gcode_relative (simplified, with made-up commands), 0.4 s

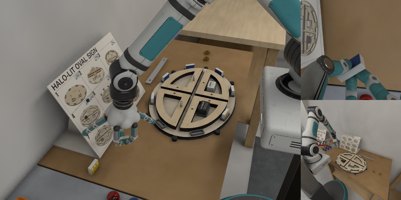R 572 190 99, 9 -5 -99, -54 84 -9, 11, tips 0 -11 146, 112 -36 129, 9 12 147, -8 12 147, -112 -36 129. Base. Camera 292 849 786, 22 -77 -60, -96 -27 -1

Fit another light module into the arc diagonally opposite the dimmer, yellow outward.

G91 G1 X-35.2 Y-82.3 Z0.6 A2.6 B1.6 C-34.6 S0.0
